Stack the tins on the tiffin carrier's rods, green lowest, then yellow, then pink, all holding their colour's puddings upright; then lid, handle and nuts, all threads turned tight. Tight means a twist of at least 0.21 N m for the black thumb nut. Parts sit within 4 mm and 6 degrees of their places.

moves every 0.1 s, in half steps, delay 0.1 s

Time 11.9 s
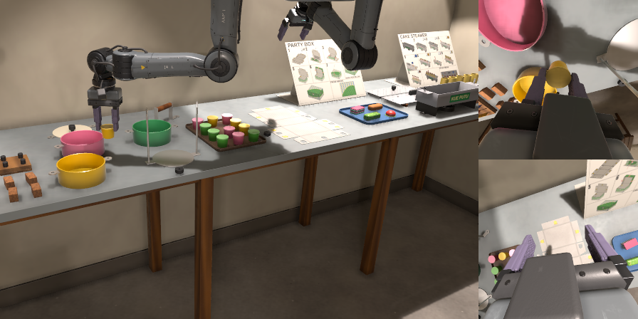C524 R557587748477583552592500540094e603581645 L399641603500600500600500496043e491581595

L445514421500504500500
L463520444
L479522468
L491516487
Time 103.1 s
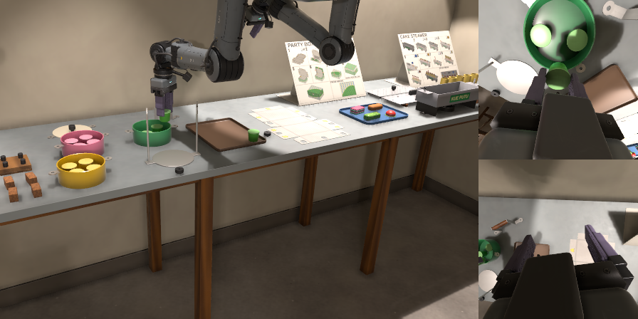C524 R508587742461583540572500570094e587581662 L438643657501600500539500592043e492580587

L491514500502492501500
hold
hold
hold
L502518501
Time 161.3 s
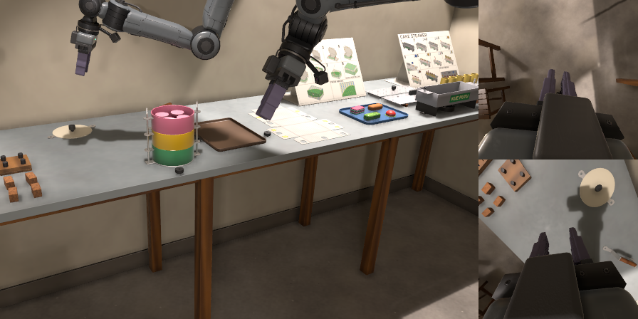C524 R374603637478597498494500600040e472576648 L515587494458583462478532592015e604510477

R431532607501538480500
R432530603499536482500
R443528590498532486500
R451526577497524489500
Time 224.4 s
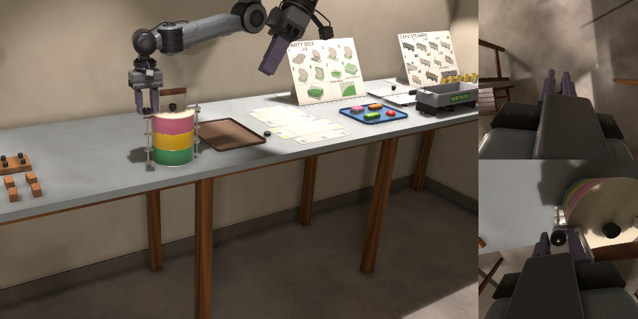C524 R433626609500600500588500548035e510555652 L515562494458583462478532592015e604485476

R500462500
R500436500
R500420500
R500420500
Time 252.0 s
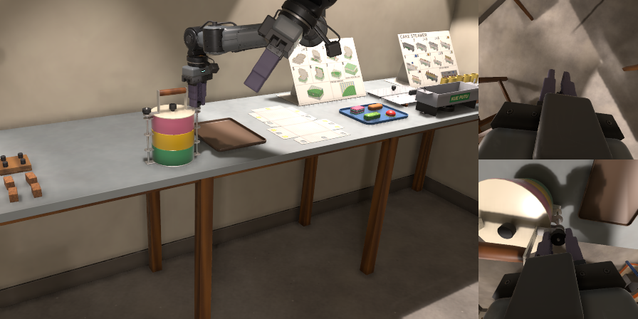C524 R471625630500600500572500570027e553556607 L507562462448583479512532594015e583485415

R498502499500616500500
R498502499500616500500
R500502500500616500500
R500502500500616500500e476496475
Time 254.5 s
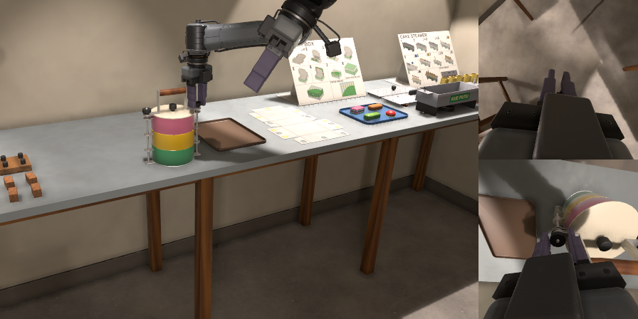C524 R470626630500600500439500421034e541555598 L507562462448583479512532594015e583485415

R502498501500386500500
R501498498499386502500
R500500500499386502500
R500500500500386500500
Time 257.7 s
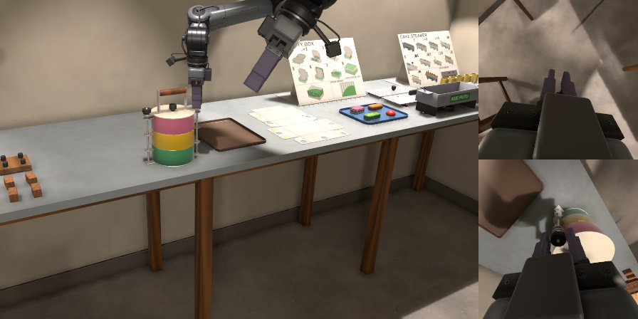C524 R471626630500600501509500400034e539543657 L507562463448583479512532594015e583485415

R497498501499458502500
hold
hold
hold
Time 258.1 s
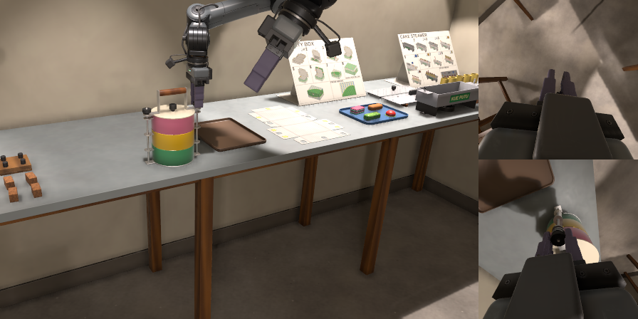C524 R470626631500600500537500407026e536539662 L507562463448583479512532594015e583485415

hold
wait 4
R501500498498548499500e514518476
R499500497498596499500
R499500497498612499500e525536448
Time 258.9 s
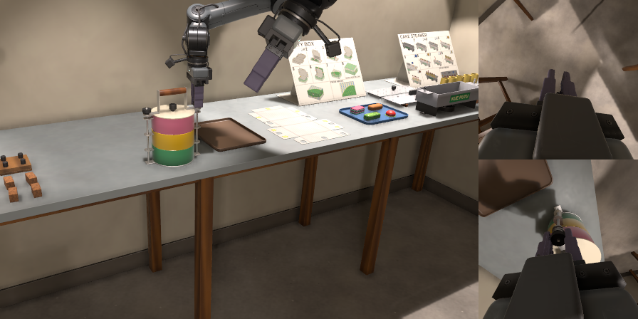C524 R470626631500600500523500403025e537541660 L507562463448583479512532594015e583485415

R499500497498614499500
R499500497500614500500e523532440
R499500497500612500500
R498500499500614500500e520530427
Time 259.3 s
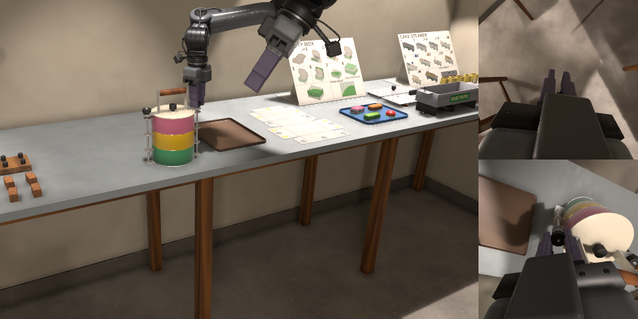C524 R471626630500600500442500419025e543548648 L507562463448583479512532594015e583485415

R498500499500614500500
R496500498499614502500e525528403
R498500499499612502500
R498500499500614500500
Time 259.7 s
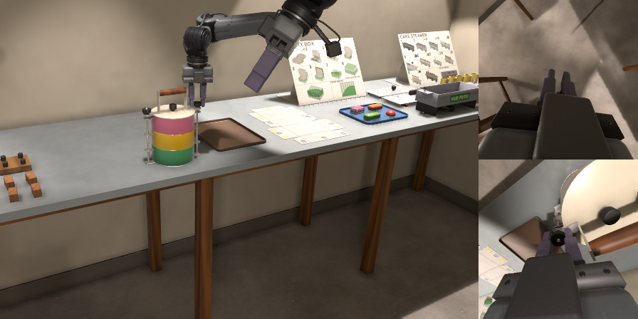C524 R471626630500600500400500491025e548554631 L507562463448583479512532594015e583485415

R498500499500614500500
R498500499499614502500
R498500499499614502500
R498500499499614502500
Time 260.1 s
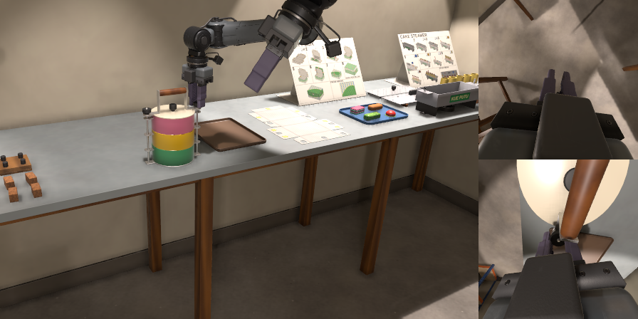C524 R471626630500600500428500569025e553556618 L507562463448583479512532594015e583485415

R498500499499614502500
R498500499499614502500
R498500499500614500500
R498500499500614500500
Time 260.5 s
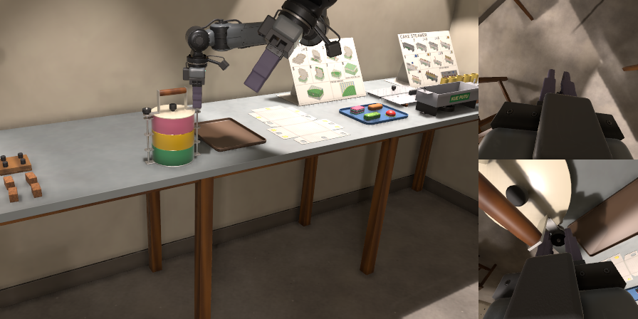C524 R471626630500600500506500600025e556556613 L507562462448583479512532594015e583485415

R498500499499614502500
R498500499499614502500
R498500499500614500500
R498500499500614500500
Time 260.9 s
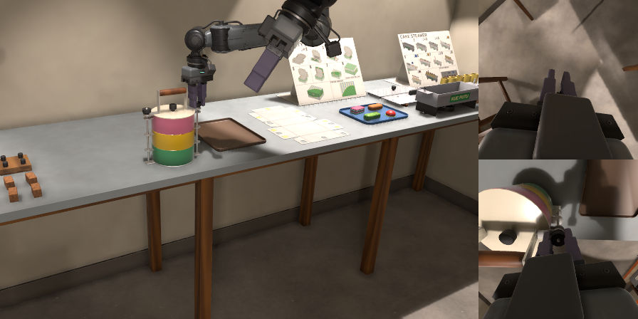C524 R471626630500600500580500560025e558556610 L507562462448583479512532594015e583485415

R498500499499612502500
R498502499499612502500
R498502499500614500500
R498502499500614500500
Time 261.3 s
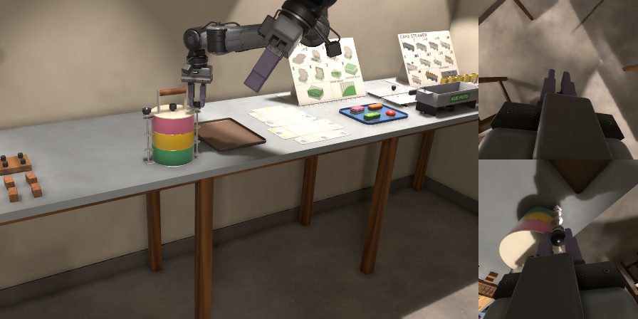C524 R471626630500600500598500479025e556556608 L507562462448583479512532594015e583485415

R498502499500614500500e486500487
R498502499500614500500
R498502499500614500500
R498502499500614500500
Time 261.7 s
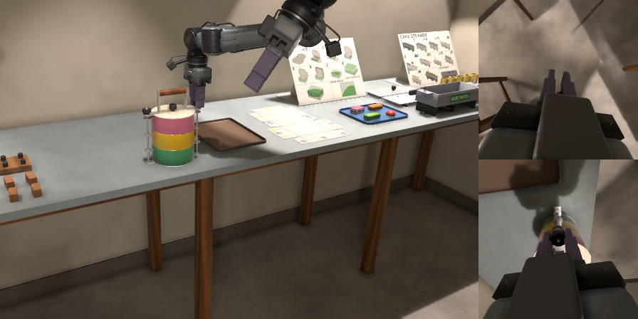C524 R471626630500600500547500412025e552556606 L507562463448583479512532594015e583485415

R498502499500606500500
R498502499500564500500
R498502499500522500500
hold
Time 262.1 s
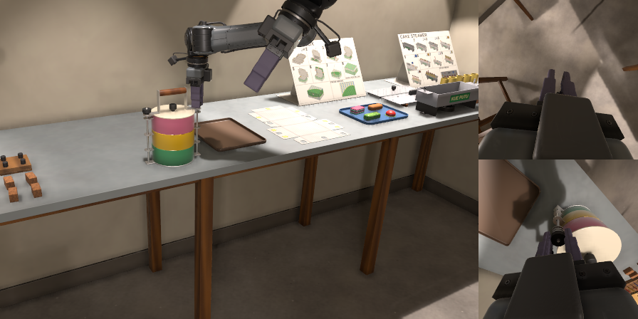C524 R471626630500600499479499402025e546556602 L507562462448583479512532594015e583485415

hold
R500500500
hold
hold
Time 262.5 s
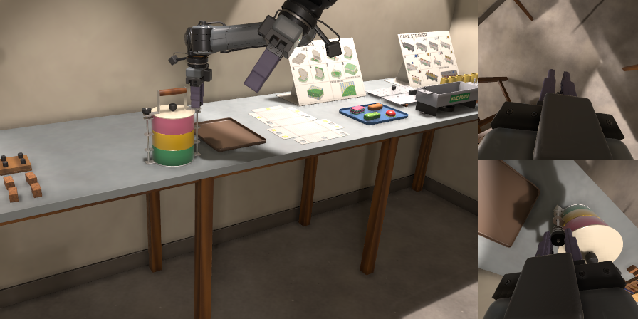C524 R471626630500600500478500403025e546556602 L507562462448583479512532594015e583485415

hold
R500500500500500500510
R500500500500500500509
hold
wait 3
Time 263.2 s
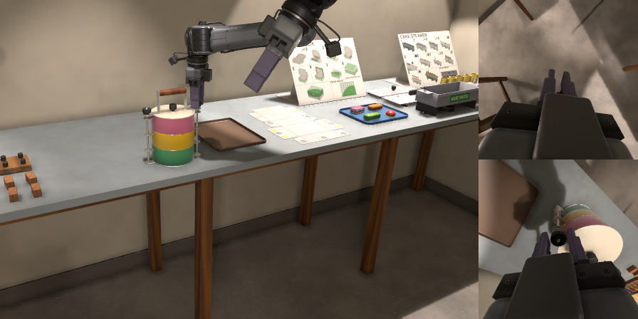C524 R471626630500600500478500403034e546556602 L507562462448583479512532594015e583485415

R500500500500482500500
R498500499500440500500
R500502500500404500500
R502500501502392501500
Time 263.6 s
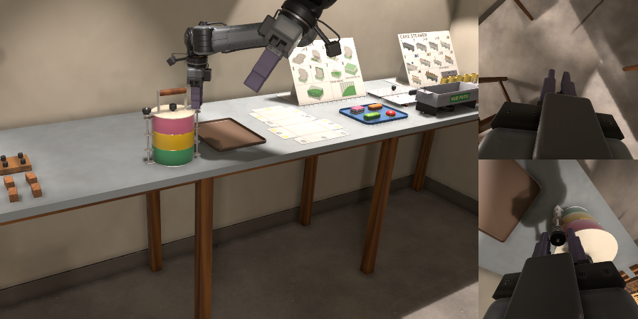C524 R470626630500600500498500400034e548556603 L507562462448583479512532594015e583485415

R500500500499390502500
R500500500499390502500
R500500500499390502500
R500500500500390500500
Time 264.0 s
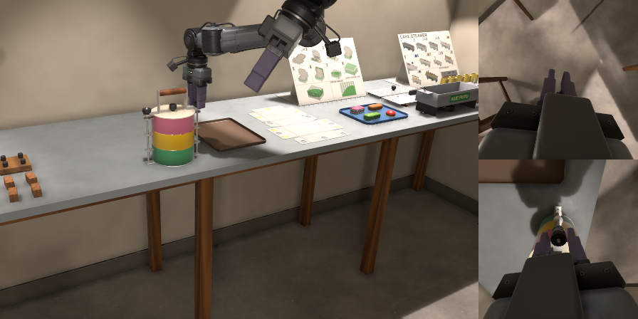C524 R470626630500600500574500432034e554556607 L507562462448583479512532594015e583485415

R500500500500390500500
R500500500500390500500
R500500500498390499500
R498500499497390501500
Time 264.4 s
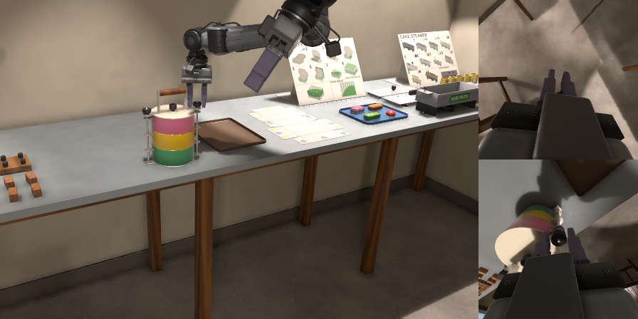C524 R471626630500600501599500511034e557556609 L507562462448583479512532594015e583485415

R498500499499390502500
R501500498500390500500
R499498502500390500500
R499500502500390500500
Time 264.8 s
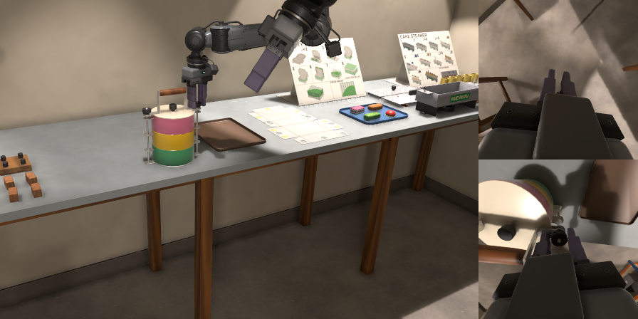C524 R471626630500600500557500582034e557556611 L507562462448583479512532594015e583485415

R500500500500390500500e488500521
R501500498500390500500
R499500502500390500500
R500502500498390499500
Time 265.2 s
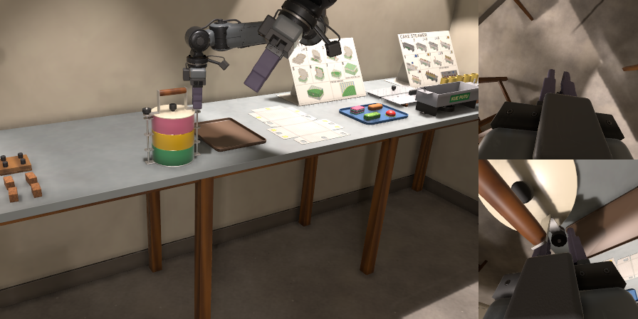C524 R470626630500600501475499597034e555556616 L507562463448583479512532594015e583485415

R500500500498392499500
R498498499500392500500
R500500500500390500500
R500500500500390500500
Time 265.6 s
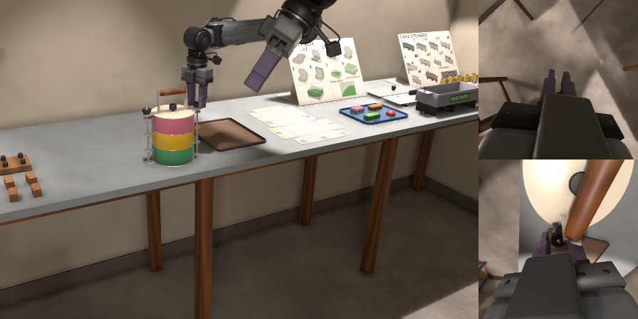C524 R470626630500600500411500546034e551555622 L507562462448583479512532594015e583485415

R500500500500390500500
R500500500498390499500
R502500501499392497500
R500500500500392500500e478474569
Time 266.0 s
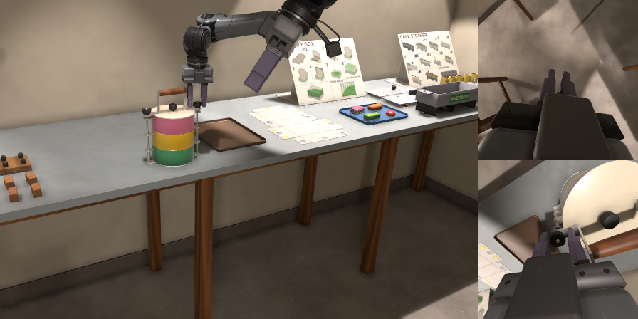C524 R470626630500600500407500463034e546552638 L507562462448583479512532594015e583485415

R500502500500390500500
R500500500498390499500e477468560
R499498502498390499500
R500500500500390500500e477468551
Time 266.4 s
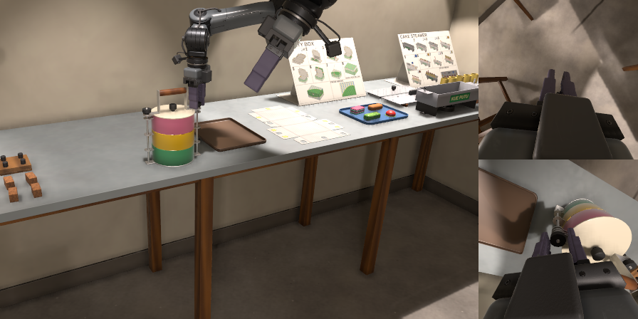C524 R470626630500600500466500406034e541546652 L507562463448583479512531594015e583485415

R500500500499408502466
R501500498497450501500
hold
hold
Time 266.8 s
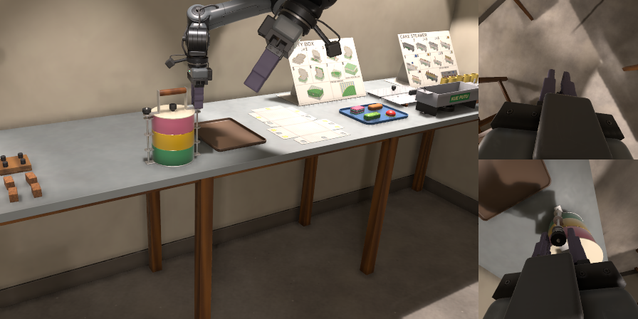C524 R471626630500600500529500404034e537540661 L507562463448583479512532594015e583485415

hold
hold
hold
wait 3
R498500499500544500500e510516478
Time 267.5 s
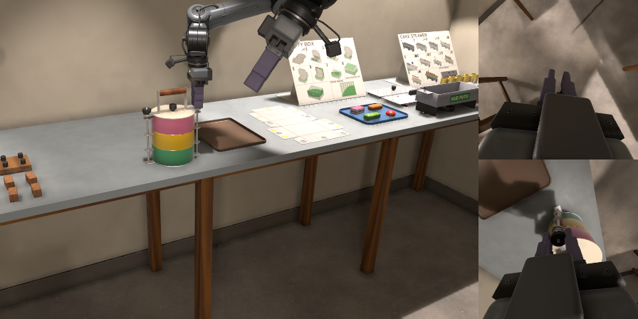C524 R471626630500600500530500404027e537540661 L507562463448583479512532594015e583485415

R498500499500590500500
R498500499500604500500e524532451
R498500499500604500500
R498500499500606500500e520532441
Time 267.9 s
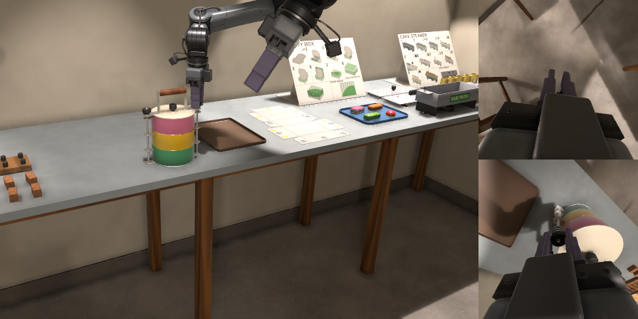C524 R471626630500600500468500405027e541545654 L507562462448583479512532594015e583485415

R498500499500606500500
R498500499500606500500e517528433
R498500499500606500500
R498500499498606499500
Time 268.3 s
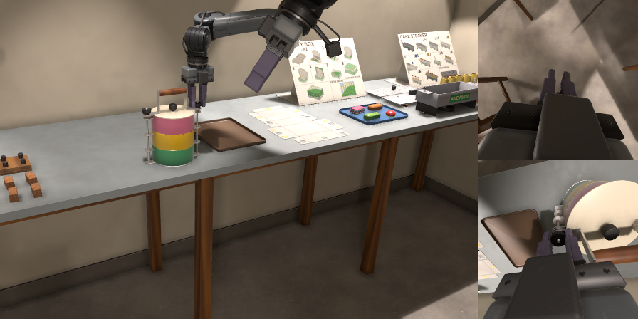C524 R471626630500600500409500458027e545551641 L507562462448583479512532594015e583485415

R498500499498606499500e517518424
R498500499500606500500
R498500499500606500500
R498500499500606500500
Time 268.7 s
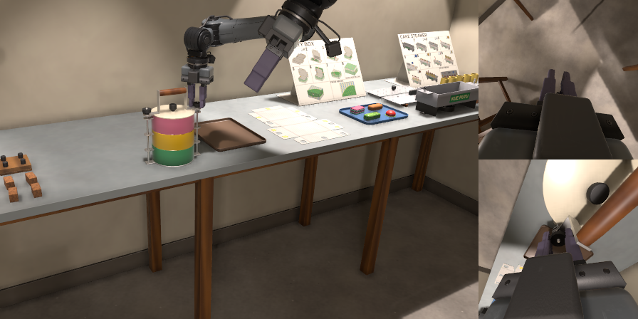C524 R471626630500600500407500536027e550555626 L507562462448583479512532594015e583485415

R498500499500604500500
R498500499498606499500
R498500499498604499500
R498500499500588500500
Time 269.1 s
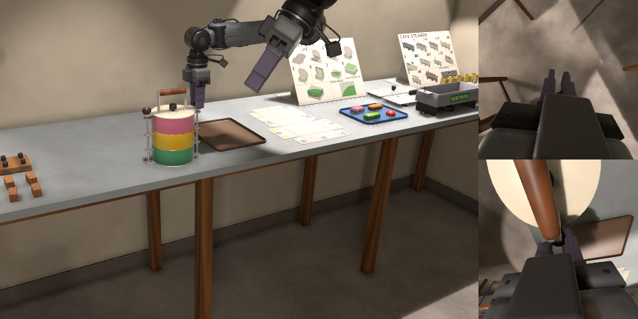C524 R471626630500600500461500592027e554556617 L507562462448583479512532594015e583485415

R498500499500574500500
R498500499500568500500
R498500499500566500500
R498500499500566500500
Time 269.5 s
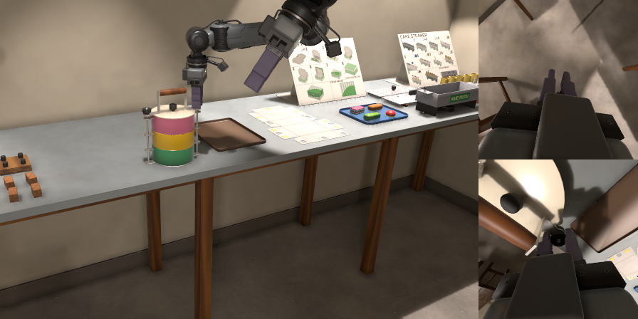C524 R471626630500600500516500599027e556556614 L507562463448583479512532594015e583485415

R498500499500562500500
R498500499500548500500
R498500499500532500500
R498500499500524500500
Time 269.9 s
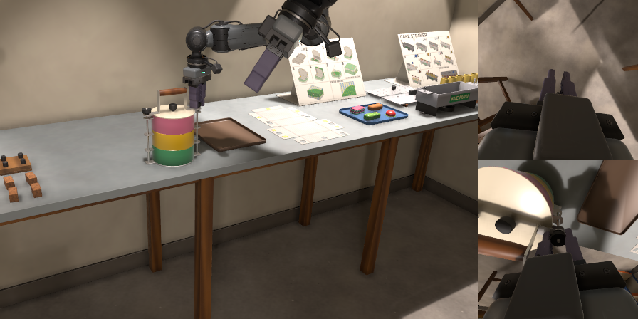C524 R471626630500600500554500584027e557556612 L507562462448583479512532594015e583485415

R498500499500522500500
R498500499500522500500
R498500499500524500500
R500500500500500500500
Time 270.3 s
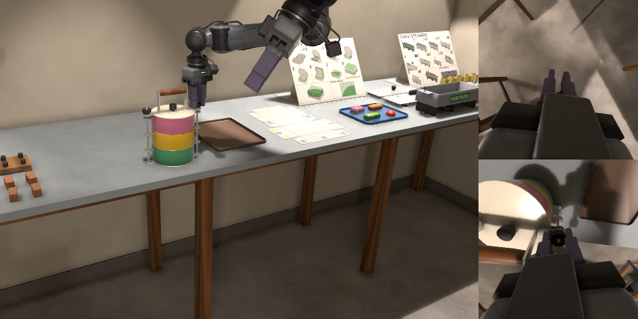C524 R471626630500600500567500575027e557556611 L507562463448583479512532594015e583485415

hold
hold
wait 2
R498500499500498500500
hold
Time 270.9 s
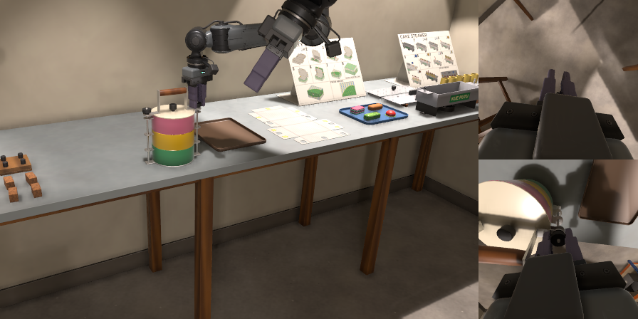C524 R471626630500600500565500576027e557556611 L507562462448583479512532594015e583485415

R500500500500518500500
R500500500500542500500
R498500499500558500500
R498500499500564500500
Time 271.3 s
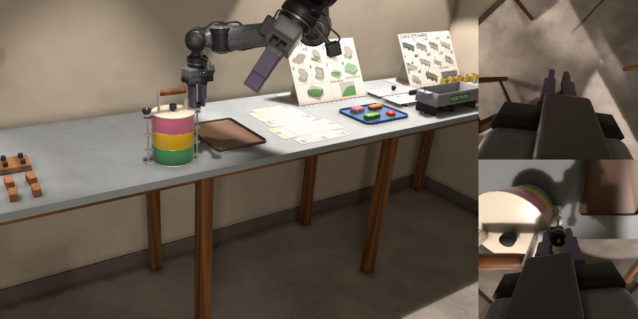C524 R471626630500600500579500562027e557556611 L507562462448583479512532594015e583485415

R498500499500564500500
R500500500500564500500
R501500498499544502500
R499500497500518500500
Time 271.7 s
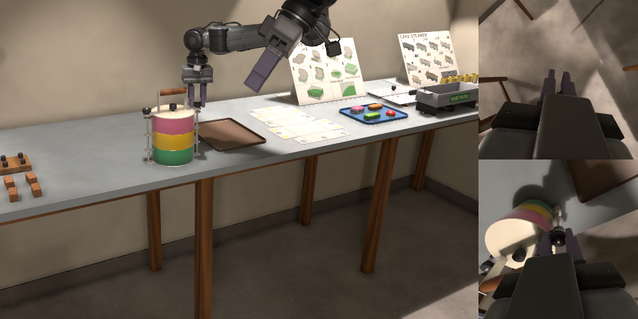C524 R471626630500600500598500521027e557556609 L507562462448583479512532594015e583485415

R498500499500504500500
hold
R500500500500502500510
R500500500500502500509
R500500500500500500500
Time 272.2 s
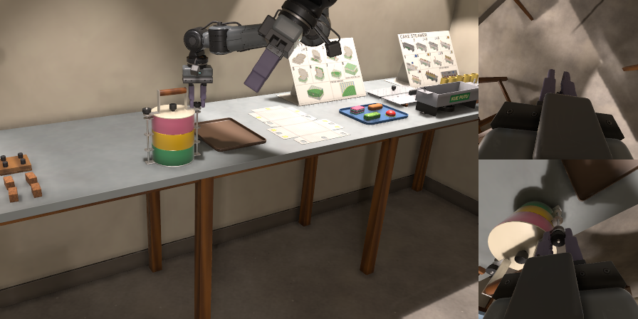C524 R471626630500600500599500517026e557556609 L507562462448583479512532594015e583485415

hold
hold
hold
hold
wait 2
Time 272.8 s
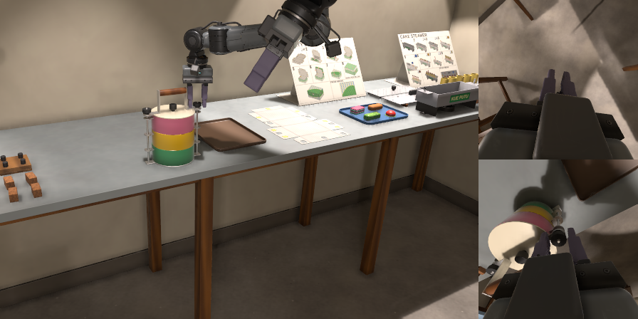C524 R471626630500600500599500517035e557556609 L507562462448583479512532594015e583485415

hold
R500476500
R498448499
R498420499
R495408497500498500500
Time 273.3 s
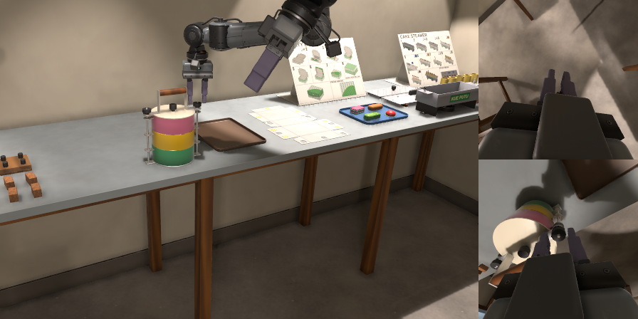C524 R470620630500600500599500517035e558556610 L507562462448583479512532594015e583485415

R481434489500488500500
R467468482500476500500
R459486475498458499500
R456490476500442500500
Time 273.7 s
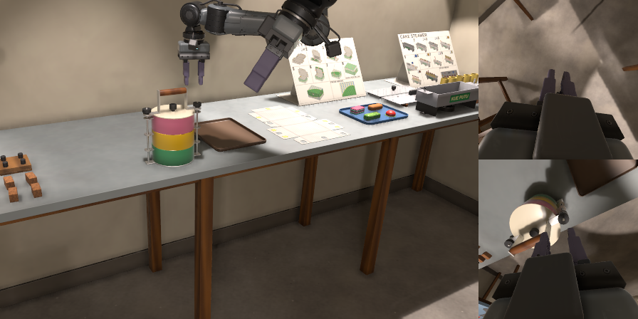C524 R466606628500600500597500526035e556556613 L507562462448583479512532594015e583485415

R456494476500422500500
R458496477500406500500
R458496477500400500500
R458494477500396500500
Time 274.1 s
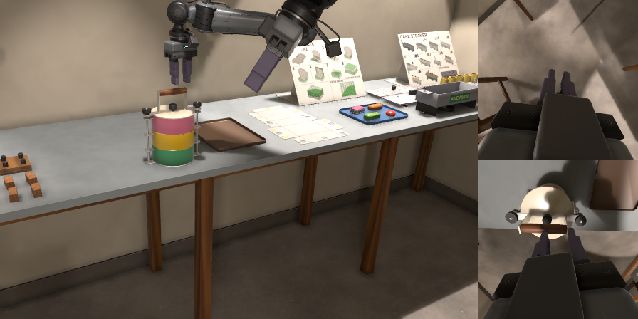C524 R457605622500600500567500575035e547556611 L507562462448583479512532594015e583485415

R457496475500394500500
R457496475500394500500
R460496478500394500500
R463498480500394500500
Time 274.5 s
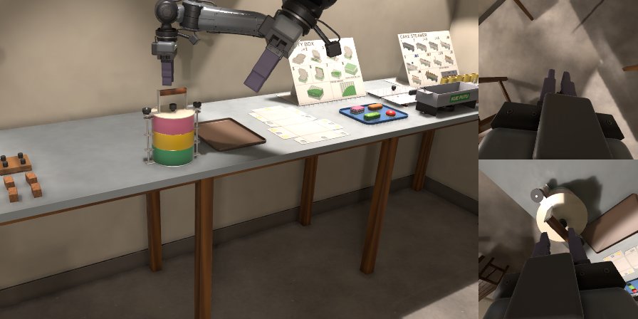C524 R447604617500600500492500600035e536555609 L507562462448583479512532594015e583485415

R466500479500396500500
R468498482499394502500
R471498486499394502500
R476500486500396500500e452486494
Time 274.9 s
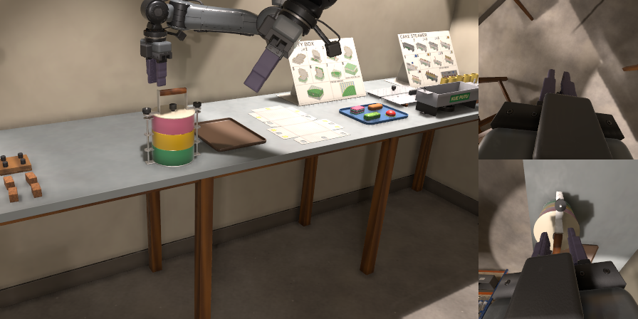C524 R440604613500600500421500562035e527553608 L507562462448583479512532594015e583485415

R477502487500400500500e453484497
R478502490500406500500e461486503
R486502493500422500500
R488502492500440500500
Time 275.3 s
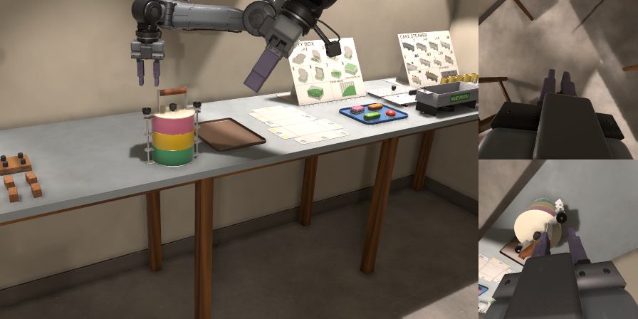C524 R435604610500600500401500489035e517550607 L507562462448583479512532594015e583485415

R492504494500460500500
R495504497500476500500
R498504499500488500500
hold
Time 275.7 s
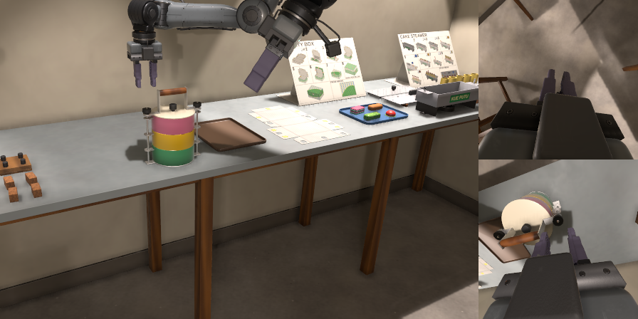C524 R433605609500600500410500457035e513549609 L507562462448583479512532594015e583485415

hold
R502514501
R501530503
R501552503
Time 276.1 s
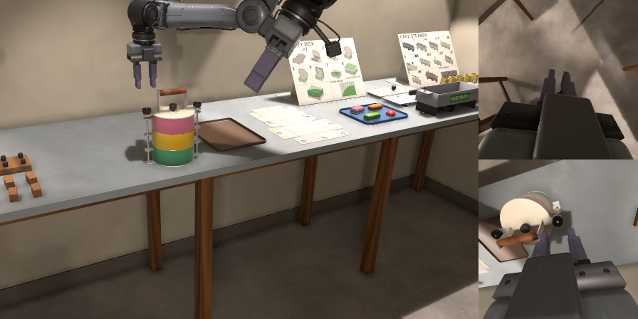C524 R433606608500600500411500455035e513549610 L507562462448583479512532594015e583485415

R499566502
R501566503
R500556500
R500542500
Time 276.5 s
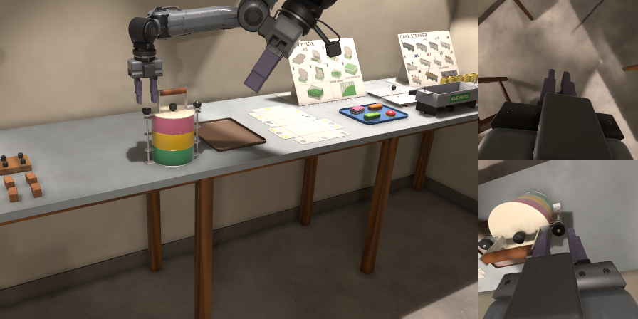C524 R433619609500600500411500455035e513548623 L507562463448583479512531594015e583485415

R500526500
R500512500
hold
hold
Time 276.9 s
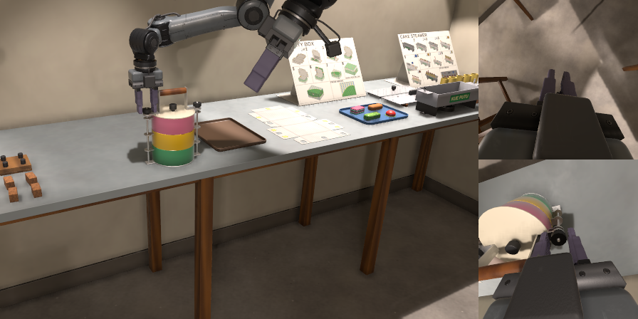C524 R433625609500600500411500455035e512547626 L507562462448583479512532594015e583485415

R500500500500500500465
hold
hold
hold
hold
